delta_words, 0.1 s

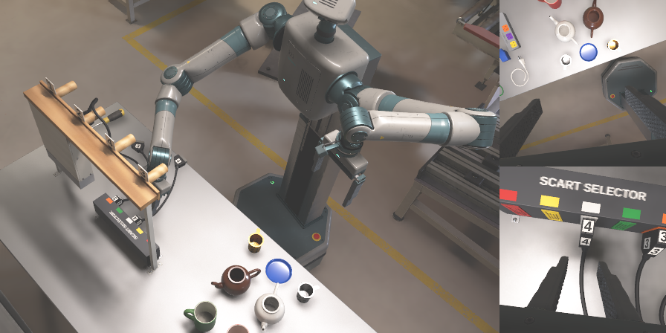R -221 1678 1018, -19 96 -20, -72 0 70, 45. L 351 1152 806, 0 100 0, -56 0 83, 128. Base. Camera 1773, 8 80 59, 99 -10 0

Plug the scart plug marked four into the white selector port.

R right 26 up 27 away 27 tipaway 0 L near 1
